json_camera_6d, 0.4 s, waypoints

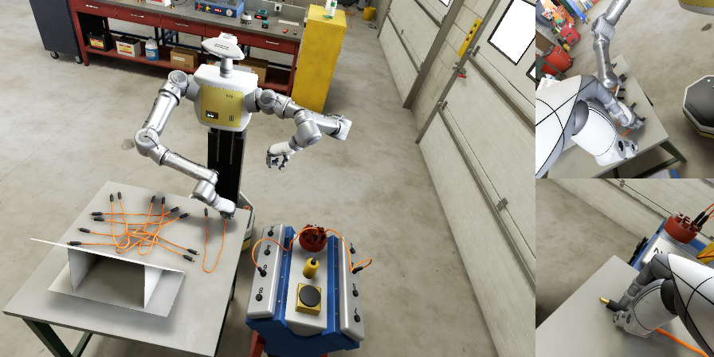R -204 180 1541, -15 61 78, 99 12 10, 0, tips 17 39 133, 17 62 135, 7 48 72, -11 45 63. L 33 -54 1358, -11 72 69, 99 16 -1, 15, tips 15 -29 134, 16 -73 135, 7 -46 80, -11 -44 71. Base. Camera 1200, 14 -73 -66
{"right": {"position": [-0.204, 0.180, 1.541], "rotation": [0.027, -0.785, 0.619, 0.988, 0.115, 0.103], "gripper": 0.000, "thumb": [0.017, 0.039, 0.133], "index": [0.017, 0.062, 0.135], "middle": [0.007, 0.048, 0.072], "ring": [-0.011, 0.045, 0.063]}, "left": {"position": [0.033, -0.054, 1.358], "rotation": [0.117, -0.679, 0.724, 0.987, 0.159, -0.011], "gripper": 0.015, "thumb": [0.015, -0.029, 0.134], "index": [0.016, -0.073, 0.135], "middle": [0.007, -0.046, 0.080], "ring": [-0.011, -0.044, 0.071]}, "base": [0.000, 0.000, 0.000]}

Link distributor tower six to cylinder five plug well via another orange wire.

{"right": {"position": [-0.203, 0.171, 1.535], "rotation": [0.027, -0.785, 0.619, 0.988, 0.115, 0.103], "gripper": 0.000, "thumb": [0.018, 0.053, 0.128], "index": [0.020, 0.049, 0.129], "middle": [0.007, 0.049, 0.068], "ring": [-0.011, 0.045, 0.061]}, "left": {"position": [0.033, -0.054, 1.358], "rotation": [0.117, -0.679, 0.724, 0.987, 0.159, -0.011], "gripper": 0.015, "thumb": [0.015, -0.029, 0.134], "index": [0.016, -0.073, 0.135], "middle": [0.007, -0.047, 0.080], "ring": [-0.011, -0.044, 0.071]}, "base": [0.000, 0.000, 0.000]}
